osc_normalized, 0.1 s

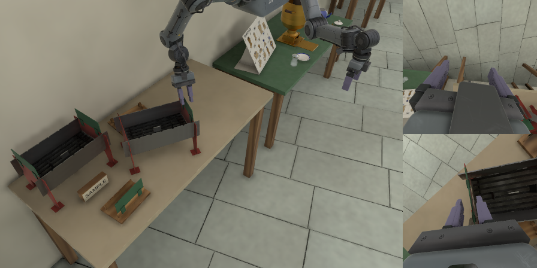R 14 -563 1010, 33 -17 -93, -44 -90 0, 32. L 533 -46 1071, 0 0 -100, 0 -100 0, 94. Base. Camera 822 -1379 1937, -47 53 -71, 75 66 -1

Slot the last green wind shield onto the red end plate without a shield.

[0.001, -0.001, 0.070, 0.000, 0.000, 0.000, 0.32, 0.000, 0.000, 0.000, 0.000, 0.000, 0.000, -1.00, 0.000, 0.000, 0.000]
